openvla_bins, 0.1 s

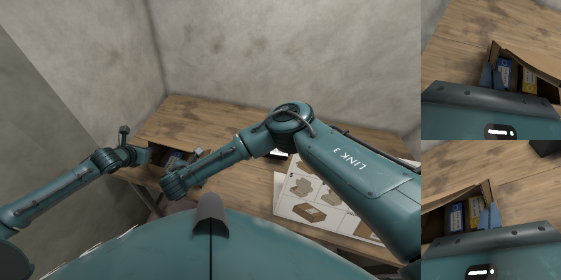R -38 93 605, 25 -10 96, 93 28 -22, 2. L -241 38 650, 24 -10 97, 96 20 -22, 2. Base. Head 0 48. Camera 630, 0 -67 -74

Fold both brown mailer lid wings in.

128 129 128 130 129 128 1 128 129 128 132 130 127 1 128 128 128 128 128
